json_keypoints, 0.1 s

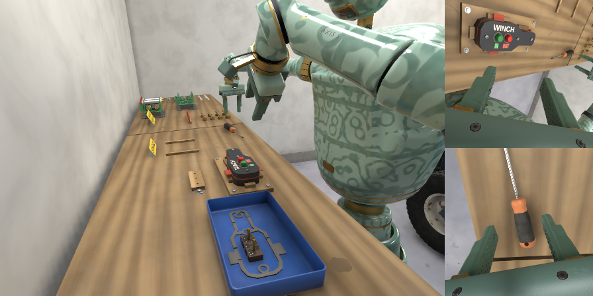R 345 -499 109, 1 1 -100, 98 19 1, 56. L 435 99 256, 0 -66 -75, 0 -75 66, 56. Base. Camera 619 662 375, -17 -92 -35, -98 20 -5
{"right": {"points": [343.6, -500.5, 229.4, 307.4, -506.3, 109.0, 382.1, -492.1, 109.8]}, "left": {"points": [435.2, 178.4, 346.6, 435.3, 70.9, 281.2, 434.9, 128.0, 231.2]}, "base": [0.0, 0.0, 0.000]}

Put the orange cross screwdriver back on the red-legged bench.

{"right": {"points": [344.8, -500.6, 261.8, 308.1, -506.5, 141.6, 382.8, -492.2, 142.1]}, "left": {"points": [435.0, 178.7, 346.5, 435.2, 71.0, 281.2, 434.9, 128.2, 231.2]}, "base": [0.0, 0.1, 0.000]}
